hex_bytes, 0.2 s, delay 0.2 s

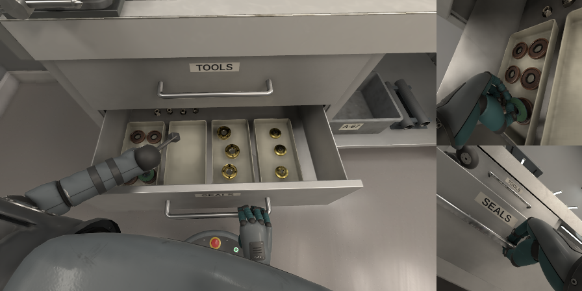R 67 589 112, -6 64 76, -5 -77 64, 0, tips 16 40 123, 21 49 123, 7 46 123, -12 48 121, -27 57 108. L -257 650 256, -9 98 -17, 77 -4 -64, 0, tips 18 -34 106, 19 -54 107, 7 -44 64, -10 -42 58, -22 -41 53. Camera 685, 0 88 47, 100 0 0

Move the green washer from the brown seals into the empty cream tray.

800800800800800800FFF80F7FE8017FF7F27F38008008007F780080C8008008007E7841758800800800FFF800800800800800800800800800800800800800800800
